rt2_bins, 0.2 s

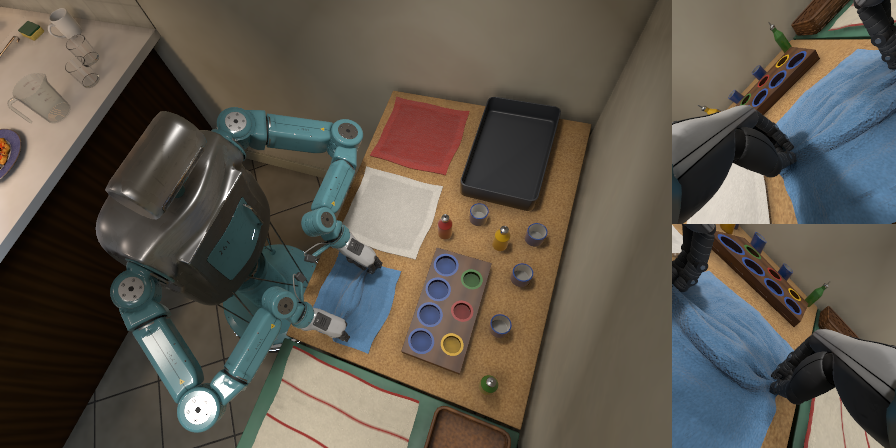R 499 -112 827, 0 0 -100, 100 0 0, 1, tips 15 35 124, 22 50 126, 3 51 123. L 500 79 826, 0 0 -100, -100 0 0, 0, tips 17 -43 122, 20 -59 126, 4 -56 123. Base. Camera 823 -253 1984, -35 33 -88, 89 40 -21

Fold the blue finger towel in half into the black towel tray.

0 129 128 141 128 128 128 255 128 128 128 128 128 128 128 128 128 128 127 141 128 128 128 255 128 128 128 128 128 128 128 128 128 128 128 128
